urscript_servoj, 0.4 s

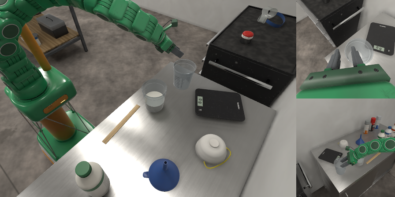R joints -5 7 -29 19 93 14 118, 652 539 1075, 44 58 -69, 83 -55 7, 36. Camera 996 -89 1575, -42 48 -77, 77 63 -2
servoj([-0.0952, 0.1301, -0.5069, 0.3300, 1.6227, 0.2417, 2.0539])
rq_move(158)

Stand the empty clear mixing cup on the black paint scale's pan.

servoj([-0.1124, 0.1527, -0.5073, 0.3282, 1.6369, 0.2202, 2.0236])
rq_move(180)
